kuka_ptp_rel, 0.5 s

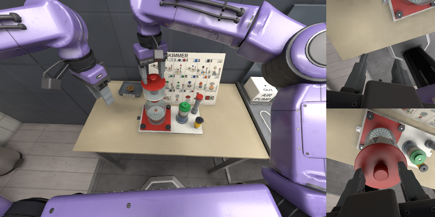R joints 127 9 75 74 -15 -114 74, 486 16 1092, -1 0 -100, 42 -91 -1, 60. L joints 155 46 51 114 -13 -106 51, 399 183 1083, -1 -1 -100, -57 -82 1, 44. Torso joints 677. Base. Head -3 54. Camera 124 -4 1384, 59 -3 -81, -5 -100 0

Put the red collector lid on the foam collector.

R: PTP_REL {A1 6.17, A2 15.71, A3 0.22, A4 19.57, A5 1.75, A6 0.14, A7 3.59}
L: PTP_REL {A1 -0.04, A2 -0.07, A3 0.03, A4 0.02, A5 -0.03, A6 0.07, A7 0.03}
